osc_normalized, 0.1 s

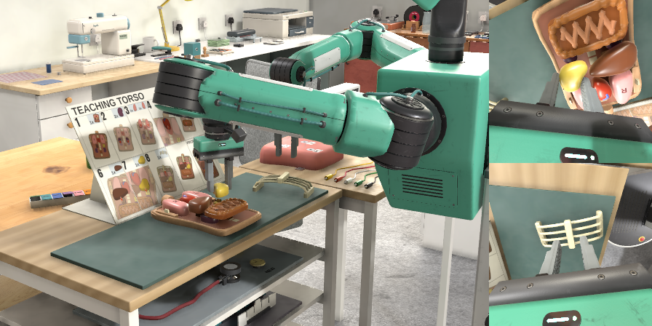R 473 -123 894, 0 -1 -100, -99 -12 0, 30. L 542 105 859, -1 0 -100, 62 78 0, 34. Camera -296 1529 1411, 46 -84 -29, -88 -47 0

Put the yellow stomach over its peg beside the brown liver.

[0.000, 0.000, 0.000, 0.000, 0.000, 0.000, 0.45, 0.000, 0.001, -0.016, 0.000, 0.000, 0.000, 0.43]
